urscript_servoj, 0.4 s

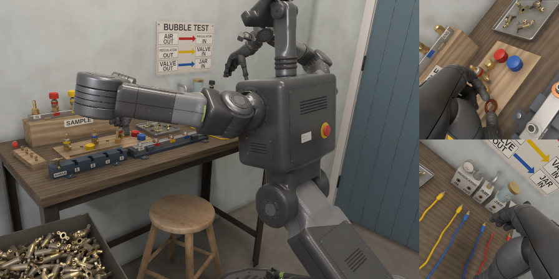R joints 119 58 -71 121 -96 98 -119, 452 -222 235, 0 0 -100, 100 0 0, 96, tips 15 -12 123, 21 106 124, 4 106 125, -13 107 122, -28 104 102. L joints 132 69 -124 116 84 -47 27, 502 274 62, -1 -2 -100, -92 40 0, 9, tips 18 -29 107, 18 -63 108, 6 -45 65, -10 -41 57, -22 -41 52. Torso joints 168. Base. Camera -509 857 479, 67 -66 -35, -69 -73 6
servoj([2.0825, 1.0152, -1.2421, 2.1193, -1.6839, 1.7038, -2.0713]) # right
rq_move(0) # right
set_thumb([0.015, -0.012, 0.123]) # right
set_index([0.021, 0.106, 0.124]) # right
set_middle([0.004, 0.106, 0.125]) # right
set_ring([-0.013, 0.107, 0.122]) # right
set_little([-0.028, 0.104, 0.102]) # right
servoj([2.3125, 1.2065, -2.1607, 2.0278, 1.4579, -0.8288, 0.4651]) # left
rq_move(230) # left
set_thumb([0.018, -0.029, 0.107]) # left
set_index([0.018, -0.063, 0.108]) # left
set_middle([0.006, -0.045, 0.065]) # left
set_ring([-0.010, -0.041, 0.057]) # left
set_little([-0.022, -0.041, 0.052]) # left
set_torso([0.168])
set_base([0.000, 0.000, 0.0000])

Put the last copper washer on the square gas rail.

servoj([2.0815, 1.0141, -1.2431, 2.1175, -1.6857, 1.7029, -2.0725]) # right
servoj([2.3466, 1.3125, -2.1455, 2.2690, 1.2838, -0.9512, 0.7013]) # left
rq_move(255) # left
set_thumb([0.017, -0.032, 0.105]) # left
set_index([0.018, -0.058, 0.106]) # left
set_ring([-0.011, -0.042, 0.057]) # left
set_little([-0.021, -0.041, 0.053]) # left
